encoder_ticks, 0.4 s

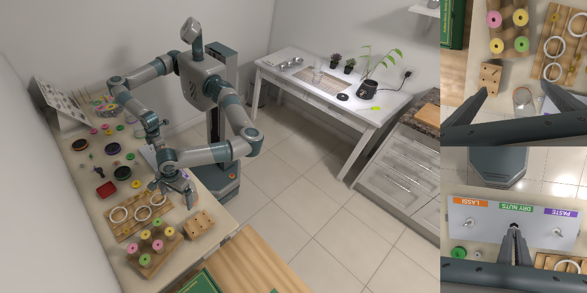R joints 92 -8 -93 89 -88 87 99, 484 195 85, 0 0 -100, 4 100 0, 6. L joints 104 69 -95 89 -86 97 -140, 579 546 176, 1 0 -100, 34 -94 0, 128. Torso joints 683. Base. Camera 763 1060 1048, -44 -53 -72, -77 63 0
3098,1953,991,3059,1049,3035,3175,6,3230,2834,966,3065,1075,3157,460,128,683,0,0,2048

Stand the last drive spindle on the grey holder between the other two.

3087,1953,981,3058,1039,3027,3175,0,3230,2834,966,3065,1075,3157,460,128,683,0,0,2048
